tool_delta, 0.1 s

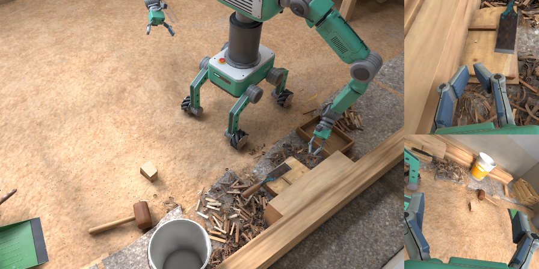R -216 1089 1516, 26 31 -91, -87 -33 -36, 116. L 539 1420 1008, -41 65 -64, -84 1 54, 10. Base. Camera 1613, -1 78 62, 100 1 0

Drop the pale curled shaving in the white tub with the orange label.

R500500500500500500500 L449495508488491511504 B500500500
